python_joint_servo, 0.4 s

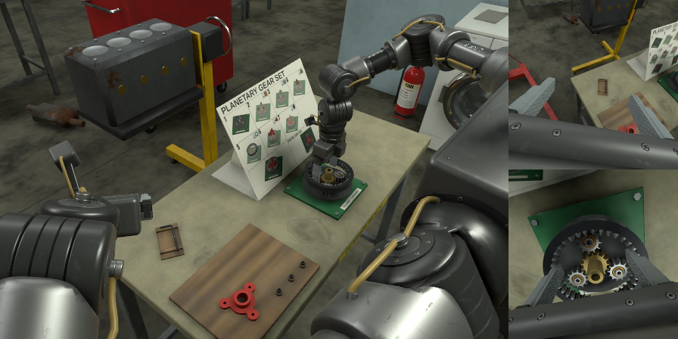R joints 85 35 -110 97 -67 -7 -35, 508 -272 70, 0 0 -100, 10 -100 0, 93. L joints 50 87 -28 132 -54 -3 -78, 492 382 403, 72 -40 -56, -53 -84 -8, 110. Torso joints 825. Base. Camera 45 527 821, 53 -56 -64, -72 -69 1
right.servo_j([1.476, 0.615, -1.924, 1.687, -1.170, -0.123, -0.605])
right.gripper.move(0.093)
left.servo_j([0.878, 1.519, -0.497, 2.309, -0.944, -0.057, -1.353])
left.gripper.move(0.110)
torso.move(0.825)
base.move(0.000, 0.000, 0.000)

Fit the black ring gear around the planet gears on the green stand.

right.servo_j([1.454, 0.610, -1.927, 1.666, -1.154, -0.129, -0.621])
right.gripper.move(0.110)
left.servo_j([0.875, 1.524, -0.499, 2.310, -0.937, -0.057, -1.355])
